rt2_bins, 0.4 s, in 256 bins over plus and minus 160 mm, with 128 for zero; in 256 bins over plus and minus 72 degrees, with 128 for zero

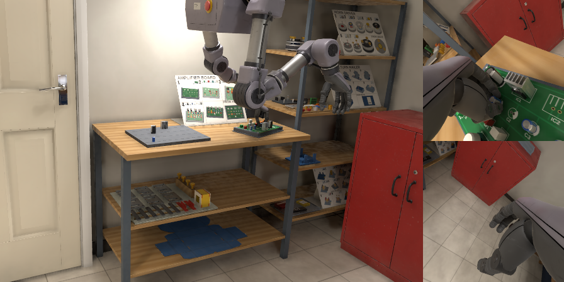R 313 -287 284, -21 -5 -98, 98 0 -21, 60, tips 15 9 125, 24 84 126, 5 84 125, -14 85 122, -36 84 110. L 546 414 41, 6 -1 -100, -98 18 -6, 7, tips 15 -35 124, 21 -58 125, 5 -56 125, -12 -43 56, -28 -40 51. Base. Camera -836 -1377 564, 49 83 -27, 87 -50 6

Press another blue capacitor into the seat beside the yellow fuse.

0 128 128 128 128 128 128 95 128 128 128 128 128 128 128 128 128 128 128 128 128 128 128 128 128 128 128 128 128 223 128 131 128 128 126 128 128 125 128 128 128 128 128 128 128 128 128 128
